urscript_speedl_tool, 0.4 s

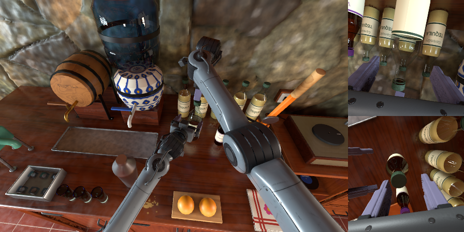R 109 417 550, -3 99 15, 24 -14 96, 56. L 74 522 474, 40 30 87, -91 0 41, 94. Base. Head -14 46. Camera 1726, 0 72 70, 100 0 0

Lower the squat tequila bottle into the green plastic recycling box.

speedl(in_tool([0.005, 0.010, -0.022, -0.51, 0.25, 0.00]), a=5) # right
rq_move(104) # right
speedl(in_tool([-0.100, 0.148, -0.180, -0.26, 0.27, -0.17]), a=5) # left
rq_move(0) # left
set_base([0.000, 0.000, 0.000])
set_head([0.00, 0.00])
